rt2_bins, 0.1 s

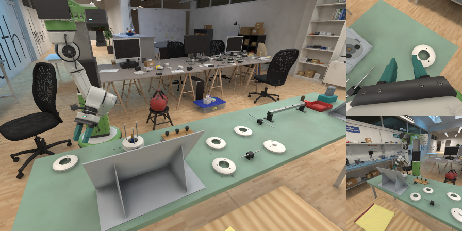R 724 54 138, 51 -39 -77, -54 -84 7, 42. Base. Camera 1507 280 616, -86 25 -45, 28 96 0

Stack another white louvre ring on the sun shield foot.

0 130 115 116 125 130 124 141 128 128 128
